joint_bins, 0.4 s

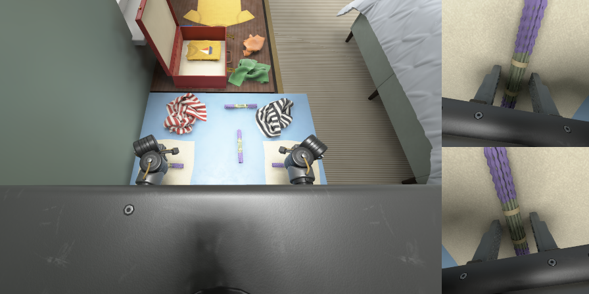R joints -2 0 2 92 49 -91 42, 370 -330 814, 0 0 -100, 100 -4 0, 42. L joints -4 1 -8 94 36 -91 59, 374 265 814, 0 0 -100, -100 4 0, 42. Torso joints 945. Base. Head 0 66. Camera 109 0 1617, 41 0 -91, 0 -100 0

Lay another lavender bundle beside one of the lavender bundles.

125 148 104 147 136 104 145 115 128 141 113 146 133 109 140 104 128 128 128 128 128 128
